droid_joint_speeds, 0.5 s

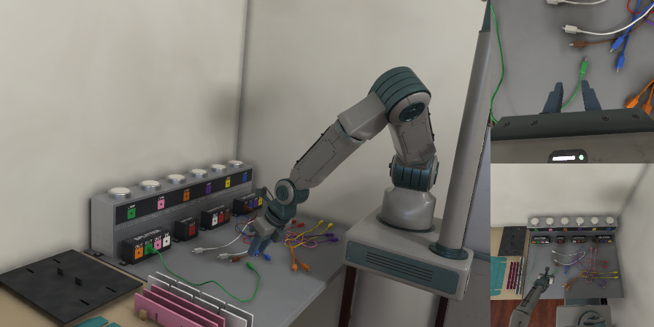R joints -96 53 -50 128 77 13 -1, 386 293 82, 44 -8 -90, -20 -98 -1, 30. Torso joints 587. Camera -154 1229 573, 53 -82 -22, -83 -55 8

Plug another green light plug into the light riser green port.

[-0.20, 0.51, -0.37, -0.19, -0.34, 0.52, 1.10, 0.72, 0.000]
